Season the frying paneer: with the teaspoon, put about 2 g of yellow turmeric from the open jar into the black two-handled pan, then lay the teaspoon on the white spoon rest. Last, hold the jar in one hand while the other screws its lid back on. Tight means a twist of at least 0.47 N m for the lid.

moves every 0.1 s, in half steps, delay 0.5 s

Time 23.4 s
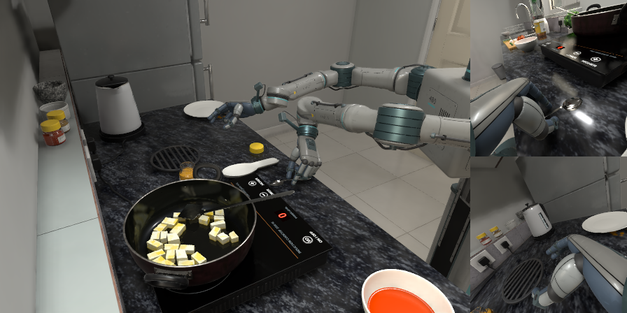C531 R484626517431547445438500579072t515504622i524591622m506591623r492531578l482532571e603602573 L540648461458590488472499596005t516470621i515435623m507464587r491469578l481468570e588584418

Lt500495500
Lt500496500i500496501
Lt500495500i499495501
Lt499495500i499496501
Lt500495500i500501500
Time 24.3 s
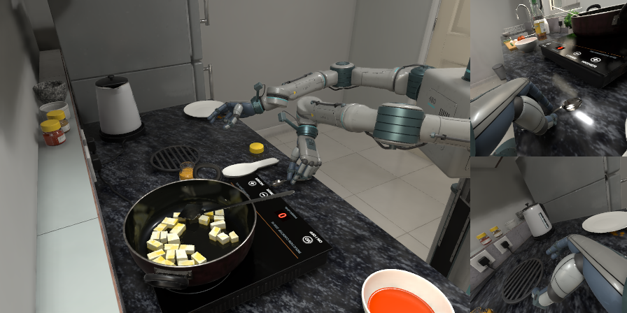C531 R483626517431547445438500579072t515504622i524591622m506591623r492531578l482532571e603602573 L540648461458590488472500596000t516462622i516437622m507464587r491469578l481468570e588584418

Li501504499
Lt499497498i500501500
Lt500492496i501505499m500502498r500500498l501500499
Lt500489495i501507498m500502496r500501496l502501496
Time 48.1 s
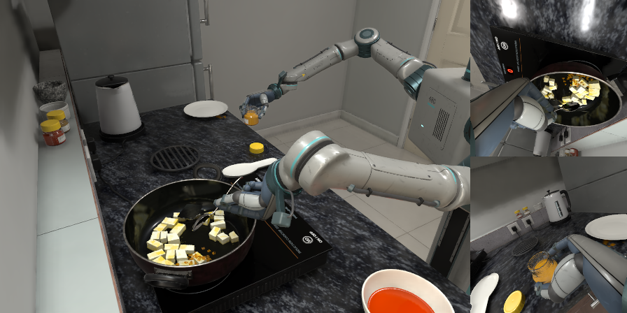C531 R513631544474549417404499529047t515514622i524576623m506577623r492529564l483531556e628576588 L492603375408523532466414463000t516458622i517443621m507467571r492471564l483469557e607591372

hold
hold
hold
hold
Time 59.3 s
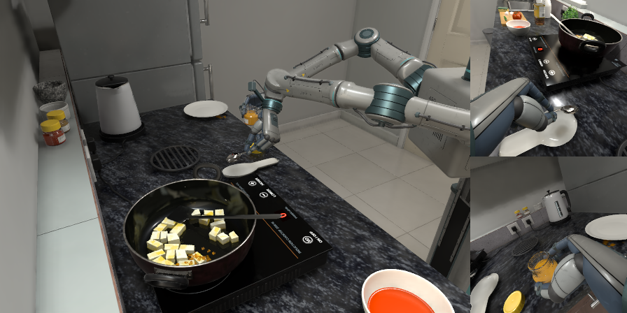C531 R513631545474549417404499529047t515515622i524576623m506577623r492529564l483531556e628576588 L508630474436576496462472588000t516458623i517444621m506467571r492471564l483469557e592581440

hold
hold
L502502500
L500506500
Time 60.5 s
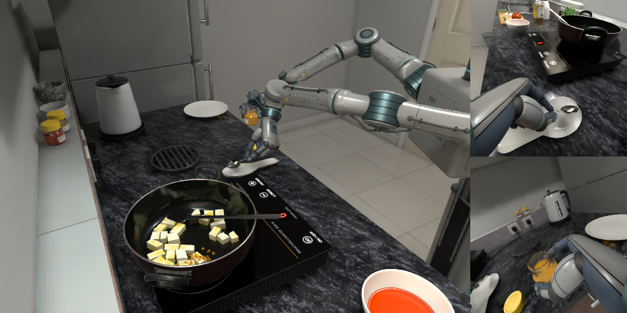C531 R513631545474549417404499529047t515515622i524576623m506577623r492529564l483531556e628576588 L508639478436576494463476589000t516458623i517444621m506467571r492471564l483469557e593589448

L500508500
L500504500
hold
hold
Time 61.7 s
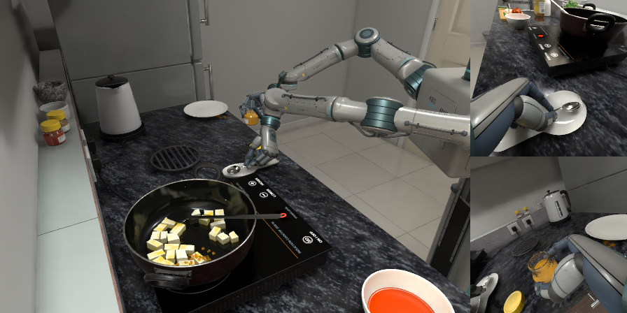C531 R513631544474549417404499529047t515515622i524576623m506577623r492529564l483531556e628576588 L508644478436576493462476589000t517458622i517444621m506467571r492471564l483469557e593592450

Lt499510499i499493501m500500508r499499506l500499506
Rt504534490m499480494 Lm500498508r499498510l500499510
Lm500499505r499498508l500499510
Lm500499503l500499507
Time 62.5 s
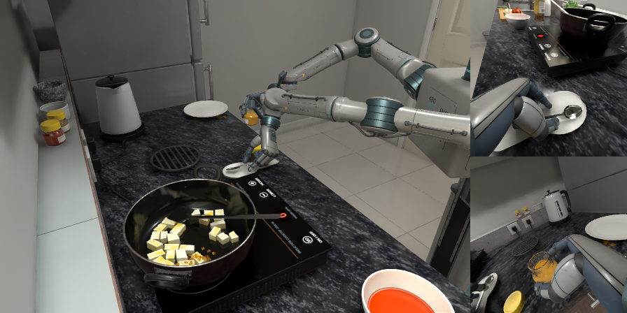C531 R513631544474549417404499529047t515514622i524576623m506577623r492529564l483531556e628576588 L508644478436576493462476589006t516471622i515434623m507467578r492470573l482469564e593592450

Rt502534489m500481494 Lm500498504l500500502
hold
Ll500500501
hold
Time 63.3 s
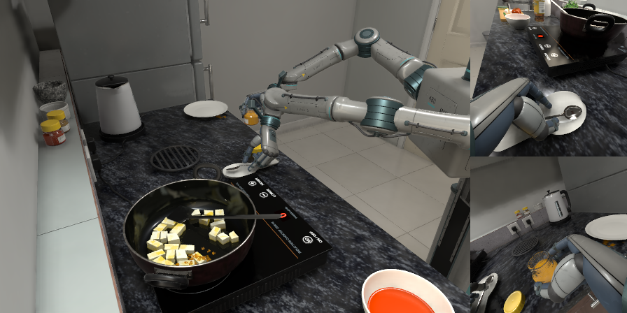C531 R513631544474549417404499529047t516514622i524576623m506577623r492529564l483531556e628576588 L508644478436576493462476589008t515471622i515434623m507464586r491468578l482468570e593592450

L500492500
L502484500500502500500
Rt501534489 L504476500500504500500t500506500i500494500
L504464500500506500500t500517500i500483500
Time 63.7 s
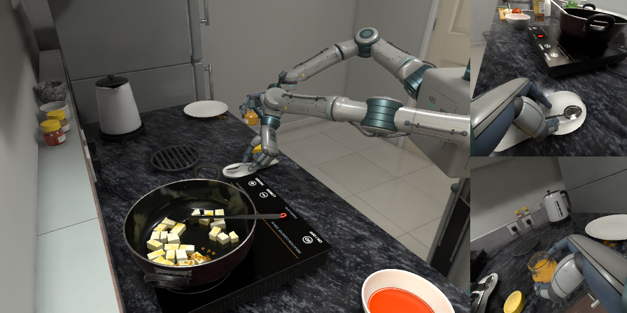C531 R513631544474549417404499529047t516514622i524576623m506577623r492529564l483531556e628576588 L508644478436576493462476589008t515471622i515434623m507464587r491468578l482468570e593592450

L506456502500510500500t500520500i500480499
L508454504500514500500
L508458506500514500500
L504468504500512500500
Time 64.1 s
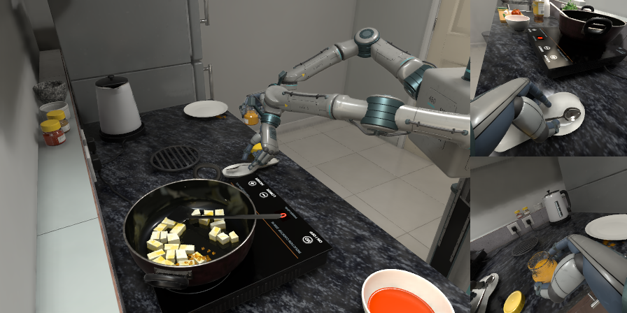C531 R513631545474549417404499529047t516514622i524576623m506577623r492529564l483531556e628576588 L508641478436576494463476590014t515476622i515429623m507464587r491468578l482468570e593590448

L502482502500508500500
L502492500
hold
L500500500
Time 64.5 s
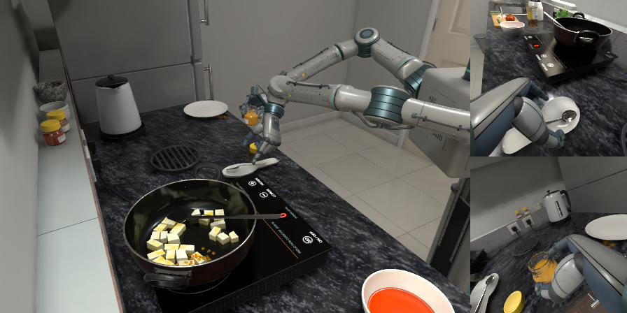C531 R513631544474549417404499529047t514514622i524576623m506577623r492529564l483531556e628576588 L509632479435576499470476592042t515494622i515410622m507464587r491468578l482468570e592583444

hold
hold
Lt500502501i501498500m499498504
Lt500506501i504493499m498487520
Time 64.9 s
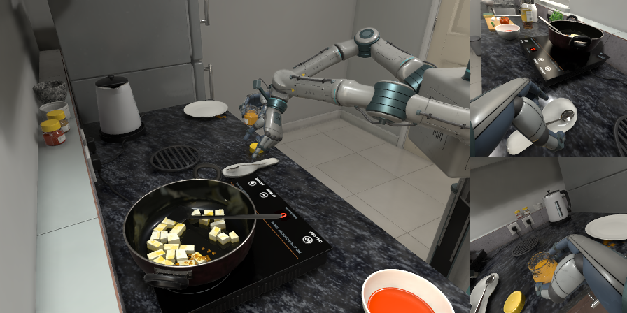C531 R513631544474549417404499529047t514514622i524576623m506577623r492529564l483531556e628576588 L510629480435576502475476594044t515496622i515409622m507464587r491468578l482468570e592579441

Lt500510501i506489498m498467533
Lt500511499i506489497m500448530
Lt500509499i505493498m501444517
Lm502464504
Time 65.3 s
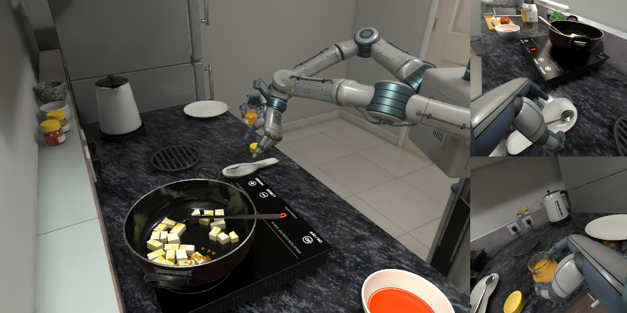C531 R513631545474549417404499529047t514514622i524576623m506577623r492529564l483531556e628576588 L510629480435576502475476594044t515496622i515409622m507464587r491468578l482468570e592579441

Lm501480500
hold
Lt500493500i500505502m500506500
L500500502498504498500t500487500i500511503m500511500e498506498
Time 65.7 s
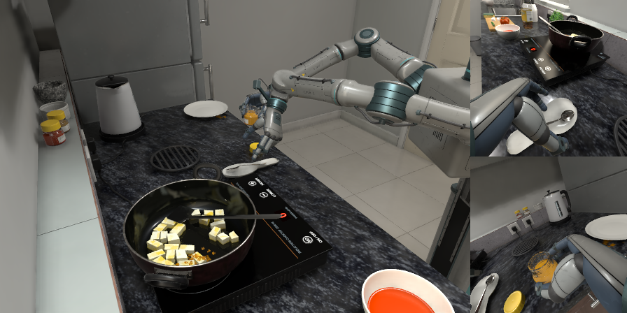C531 R513631544474549417404499529047t514514622i524576623m506577623r492529564l483531556e628576588 L510629480435576502475476594087t515508622i522397619m505415623r491468578l482468570e592579441

L502500506498508496500t500488500
L502502510496514494500t500495500i500508502m500504500
L502502514492520494500t500497500m500504500
L504504520490526490500t500495500i500505501m500502500
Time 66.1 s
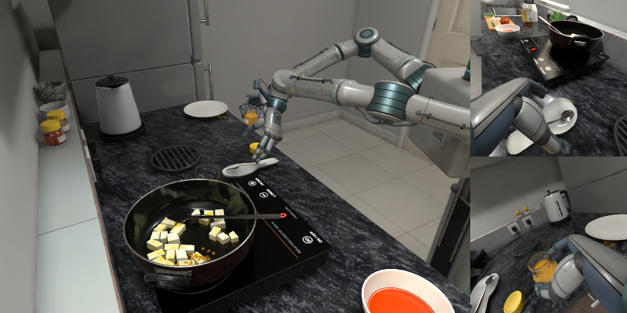C531 R513631544474549417404499529047t514514622i524576623m506577623r492529564l483531556e628576588 L510629480435576502475476594093t515510622i524397619m506395623r491468578l482468570e592579441

L505504524488530488500t500498500i500501500m500502500
L503504524488534488500t500491500i500505501m500504500r500501498l501500499
Rt504534490 L503504524488534488500t500501500i500498500m500501500r500500499l500500501
L503504524488534488500l500500501
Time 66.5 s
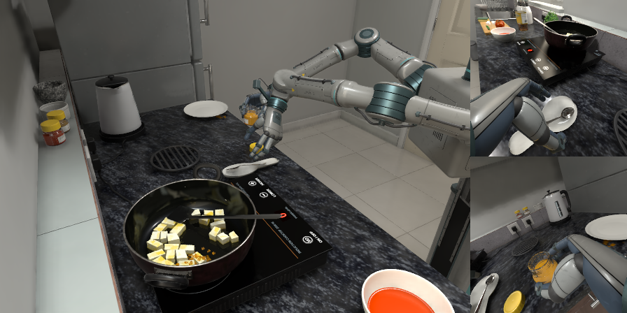C531 R513631544474549417404499529047t514514622i524576623m506577623r492529564l483531556e628576588 L510629482439579506483480597075t515498622i524408622m506407623r491468578l482468570e592580440

L505504526488534488500
L505504526488534488500
L505504524488532488500
L503504526488534488500
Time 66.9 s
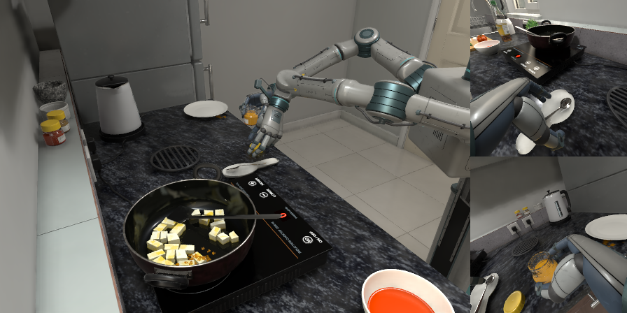C531 R513631545474549417404499529047t514514622i524576623m506577623r492529564l483531556e628576588 L511630486447584511503488599066t515492622i524412623m506410623r492469578l482468570e592579441

L503504526488534488500
L503504526488534488500
L503504526488534488500
L505506526488532488500
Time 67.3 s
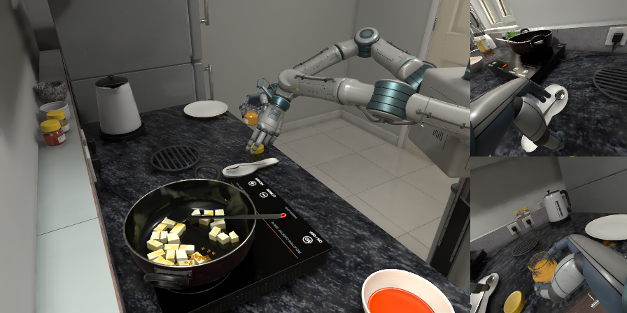C531 R513631545474549417404499529047t515514622i524576623m506577623r492529564l483531556e628576588 L513632493460590515530497595071t515496622i524409623m506409623r491468578l482468571e593579442

L505506526488532488500
L503504526488534490500
L503504526488534488500
L503506526488534488500
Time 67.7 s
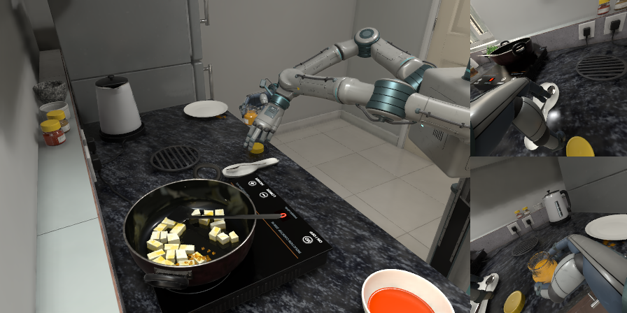C531 R513631544474549417404499529047t515514622i524576623m506577623r492529564l483531556e628576588 L513633498472595515553502585071t515496622i524409623m506409623r491468578l482468571e593579443

L503506526488534488500
L505506528488532488500
L503504526488530490500
L503504524490528490500
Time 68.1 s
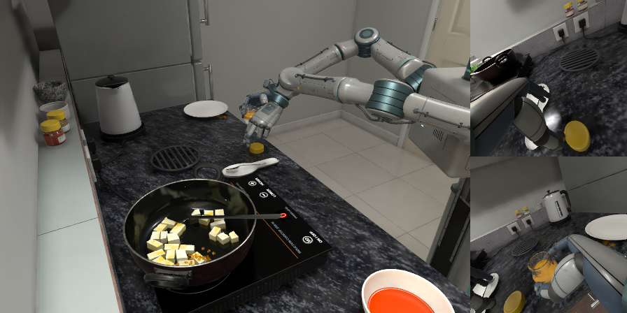C531 R513631544474549417404499529047t515514622i524576623m506577623r492529564l483531556e628576588 L515634503482598512570504571071t515496622i524409623m506409623r491468578l482468571e593580445

L502504518492524492500
L502504514496516494500
L502500508498510496500
hold
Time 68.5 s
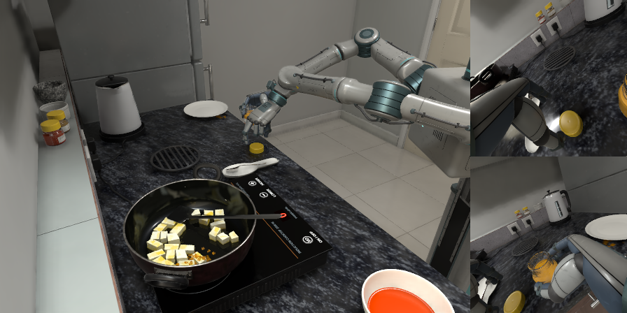C531 R513631544474549417404499529047t515514622i524576623m506577623r492529564l483531556e628576588 L516635509494600505586503551071t515496622i524409623m506409623r491468578l482468571e594582449

Rt502534489m500481494
L500500500
hold
L500502500
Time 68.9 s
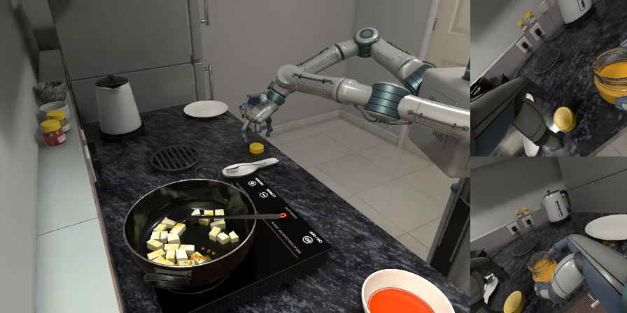C531 R513631544474549417404499529047t515514622i524576623m506577623r492529564l483531556e628576588 L516636512500600500593500536071t515496622i524409623m506409623r491468578l482468571e596584453

L500504500
L500510500
L498518502
L498526502
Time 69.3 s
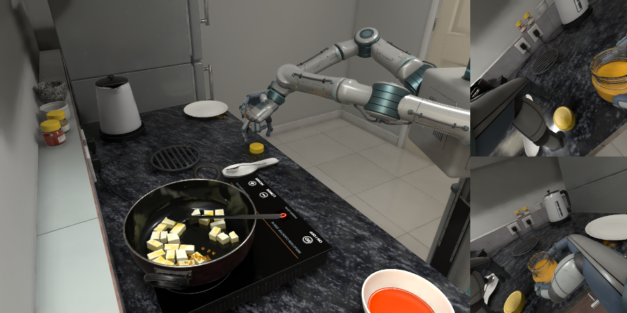C531 R513631544474549417404499529047t515514622i524576623m506577623r492529564l483531556e628576588 L516636513500600500593500536071t515496622i524409623m506409623r491468578l482468571e596584453

L498532502
L498534502
L500528502
L502520500
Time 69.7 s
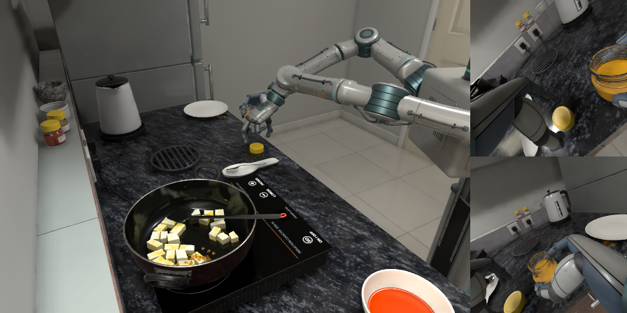C531 R513631544474549417404499529047t515514622i524576623m506577623r492529564l483531556e628576588 L516638513500600500593500536071t515496622i524409623m506409623r491468578l482468571e596584453

L502512500
L500508500
hold
hold
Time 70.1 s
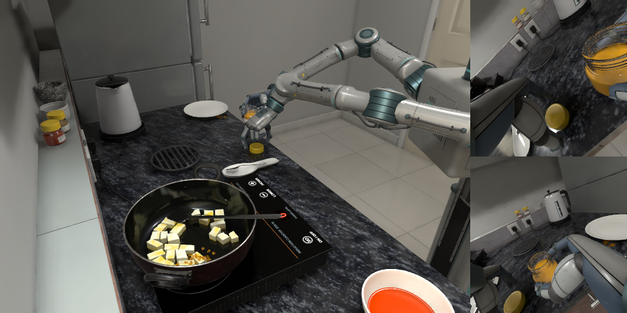C531 R513631544474549417404499529047t515514622i524576623m506577623r492529564l483531556e628576588 L516644513500600500593500536071t515496622i524409623m506409623r491468578l482468571e596588454

Lt500495500i500505501m500504500
hold
Lm500505500
Lt500497500m500505500
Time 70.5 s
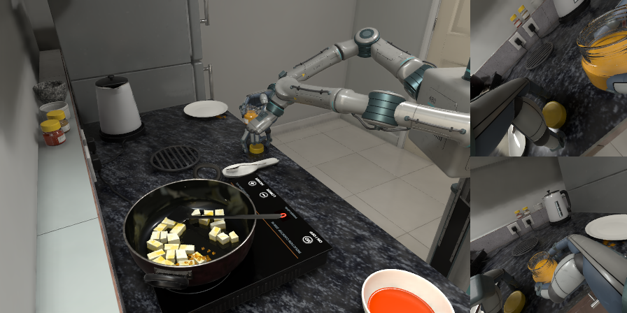C531 R513631544474549417404499529047t515514622i524576623m506577623r492529564l483531556e628576588 L516647513500600500593500536071t515496622i524409623m506409623r491468578l482468571e596590454

Lm500505500
Lm500505500
Lt499498500i500496500m500505500
Lt499497500m501506500
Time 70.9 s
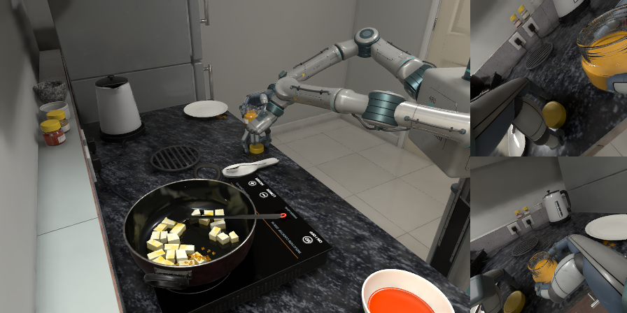C531 R513631544474549417404499529047t515514622i524576623m506577623r492529564l483531556e628576588 L516647513500600500593500536064t515492622i524413623m506413623r491468578l482468571e596590454

Lt500496500m501506500
Li500498500m500506500
Lt500497500m500506500
Lt500496499i500502500m500504499l501500500
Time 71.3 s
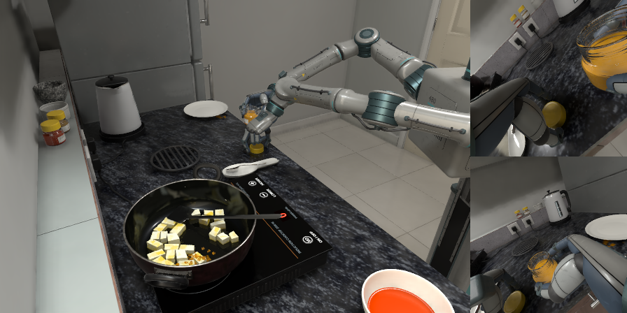C531 R513631544474549417404499529047t515514622i524576623m506577623r492529564l483531556e628576588 L516647513500600500593500536058t515489622i524413623m506419623r491468578l482468571e596590454

Lt501484497i500508501m500508497r500501496l501500497
Lt502473493i499514501m499513495l502501496
Lt502471493i499514501m499516495r500501496
Li499510500m499520494r500501496l502500496
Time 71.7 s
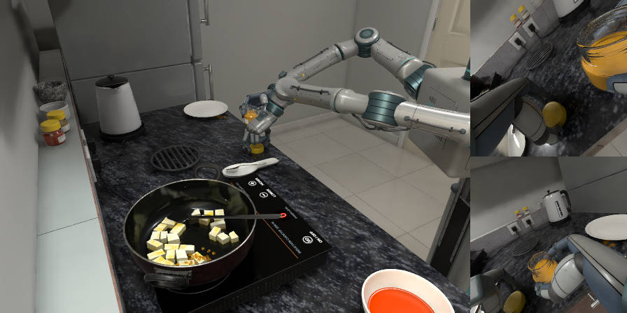C531 R513631544474549417404499529047t515514622i524576623m506577623r492529564l483531556e628576588 L516647513500600500593500536054t515487622i524410623m506424624r491468578l482468571e596590454

Lt500476494m500522493r500501496l502501496
Lt500476493r500501496
Lt500475492r500501496l501501496
hold
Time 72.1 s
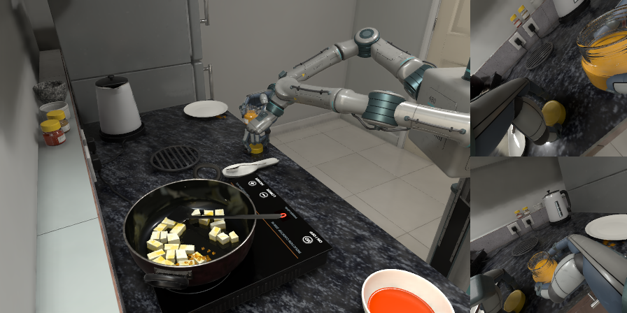C531 R513631544474549417404499529047t515514622i524576623m506577623r492529564l483531556e628576588 L516647513500600500593500536044t516481621i523420624m506423623r492469575l483469567e596590454

Lr500501496l500500497
Lt499475493r500501496
hold
Rt504539486i497477495m500478492l501500501 Lt500470490i499508500m499524492r500500496l501499499
